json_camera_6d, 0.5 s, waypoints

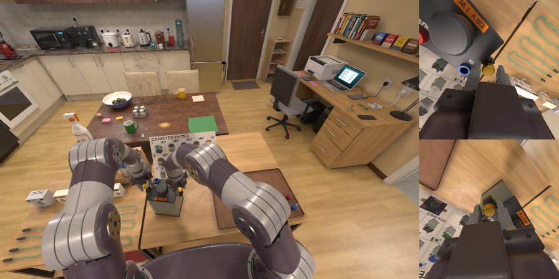R -150 251 791, 0 72 69, -55 58 -60, 37. L -322 237 803, 0 73 68, -88 33 -35, 37. Base. Camera 1687, 0 -72 -69
{"right": {"position": [-0.150, 0.251, 0.791], "rotation": [0.837, 0.377, -0.396, -0.547, 0.579, -0.604], "gripper": 0.037}, "left": {"position": [-0.322, 0.237, 0.803], "rotation": [0.479, 0.595, -0.645, -0.878, 0.327, -0.350], "gripper": 0.037}, "base": [0.000, 0.000, 0.000]}

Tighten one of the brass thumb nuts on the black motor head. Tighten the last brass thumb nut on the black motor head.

{"right": {"position": [-0.150, 0.252, 0.790], "rotation": [0.985, 0.121, -0.124, -0.173, 0.680, -0.713], "gripper": 0.037}, "left": {"position": [-0.322, 0.237, 0.802], "rotation": [0.787, 0.421, -0.451, -0.617, 0.537, -0.575], "gripper": 0.037}, "base": [0.000, 0.000, 0.000]}
